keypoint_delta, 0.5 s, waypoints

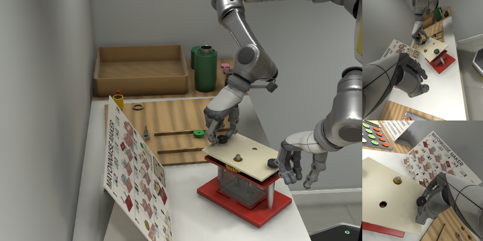R 112 768 1264, -1 100 -1, -81 -2 -59, 16, tips 16 28 122, 18 72 123, 7 48 68, -11 47 60. L 261 677 953, 0 100 0, 60 0 -80, 14, tips 16 -35 134, 25 -66 135, 6 -66 135, -11 -66 131. Base. Camera 925, 0 49 87, 100 0 0

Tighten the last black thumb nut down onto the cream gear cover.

R500500500504500503497500498t500498500i500503500m500499507r500497507 L500500500503500497498500504t500500500i500500500m500500500r500500500 B500500500
